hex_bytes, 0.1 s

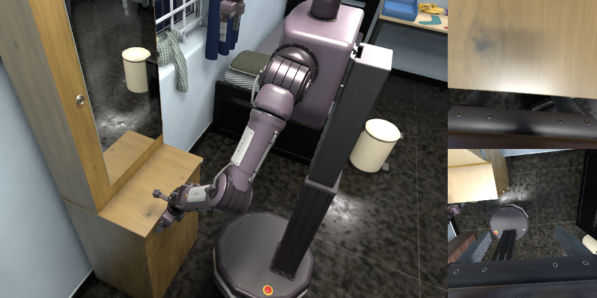R 60 488 1173, 0 100 0, 41 0 91, 110. L -145 1081 719, -35 92 15, 41 0 91, 92. Base. Camera 1730, 6 68 73, 100 -8 0

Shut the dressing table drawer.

800800800800800800000806800810800800800290800800800
